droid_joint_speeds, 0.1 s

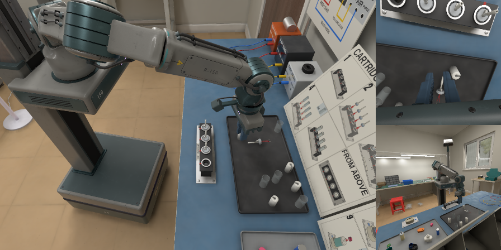R joints 42 70 57 80 -59 63 -3, 657 -108 84, 0 4 -100, -44 90 3, 16. Torso joints 534. Base. Camera 617 -579 652, -17 63 -76, 97 22 -4

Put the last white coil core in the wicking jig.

[-0.10, -0.15, -0.30, 0.35, -0.58, -1.24, 1.36, 0.85, 0.000, 0.000, 0.000, 0.00]
